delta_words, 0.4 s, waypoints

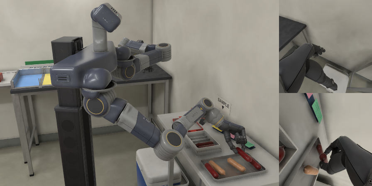R 424 638 968, 18 71 -68, 96 0 27, 9, tips 15 29 124, 15 62 125, 7 44 69, -10 40 61, -21 40 55. L 53 493 1714, 40 84 -36, -50 -13 -85, 96, tips 15 12 123, 21 -106 124, 4 -106 125, -13 -107 122, -28 -104 102. Base. Camera 694, 0 36 93, 100 1 0

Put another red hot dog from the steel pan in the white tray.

R left 27 up 24 away 22 tipaway 1 ccw 15 tipleft 2 close 9t501513496i502488495m500500496r500501496l500501497 L right 0 tipaway 0 B500500500
